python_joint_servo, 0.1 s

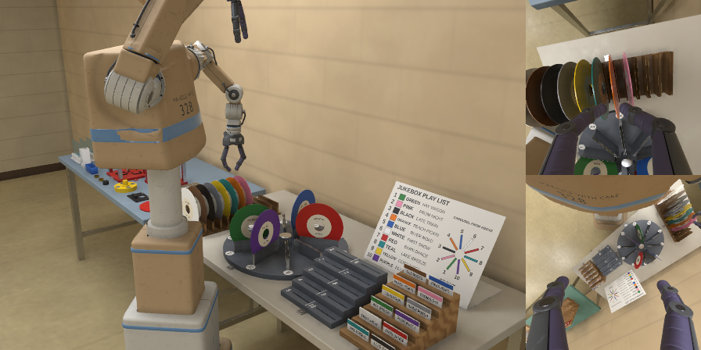R joints 159 -18 -123 51 61 106 -153, 237 52 791, 14 1 -99, 0 100 1, 126, tips 0 -74 146, 0 74 147. L joints 73 100 -120 96 -45 -1 -60, 110 600 231, -4 -2 -100, 82 58 -5, 17, tips 0 17 146, 0 -17 146. Torso joints 737. Base. Camera 458 -1468 880, -10 95 -31, 99 10 -1
right.servo_j([2.783, -0.322, -2.153, 0.883, 1.061, 1.856, -2.667])
right.gripper.move(0.126)
right.move_thumb(0.000, -0.074, 0.146)
right.move_index(0.000, 0.074, 0.147)
left.servo_j([1.267, 1.745, -2.101, 1.682, -0.783, -0.010, -1.047])
left.gripper.move(0.017)
left.move_thumb(0.000, 0.017, 0.146)
left.move_index(0.000, -0.017, 0.146)
torso.move(0.737)
base.move(0.000, 0.000, 0.000)

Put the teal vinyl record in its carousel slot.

right.servo_j([2.781, -0.336, -2.142, 0.867, 1.044, 1.863, -2.674])
left.servo_j([1.264, 1.742, -2.108, 1.664, -0.773, 0.004, -1.056])
left.move_index(0.000, -0.017, 0.147)
base.move(0.030, -0.027, 0.083)
